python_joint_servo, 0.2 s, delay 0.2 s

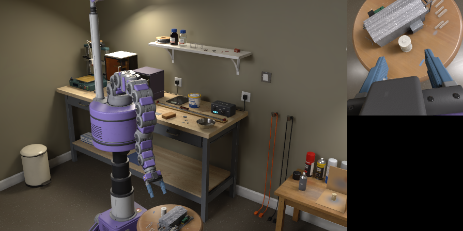R joints 105 30 0 28 -1 -22 0, -107 -511 846, -17 -66 -73, -97 26 -1, 68. Torso joints 328. Base. Camera -1317 -1912 2040, 64 68 -36, 72 -69 -1
arm.servo_j([1.834, 0.522, 0.007, 0.490, -0.017, -0.381, 0.002])
arm.gripper.move(0.068)
torso.move(0.328)
base.move(0.000, 0.000, 0.000)

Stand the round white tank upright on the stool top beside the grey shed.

arm.servo_j([1.840, 0.477, 0.003, 0.552, -0.015, -0.419, 0.000])
torso.move(0.330)
